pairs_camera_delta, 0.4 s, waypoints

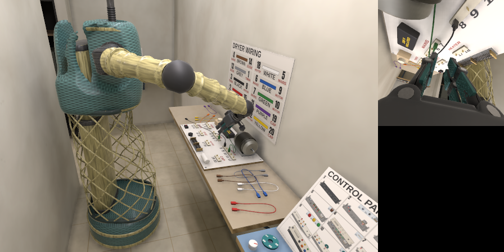R 190 13 1375, -39 44 81, -81 25 -53, 26. Base. Camera 1589, 3 -89 -45

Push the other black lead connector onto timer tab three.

position x=-38 y=-38 z=+58 rotation rx=-4.9 ry=-27.9 rz=-23.0 | base forward=+0 left=+0 turn_left=+0.0
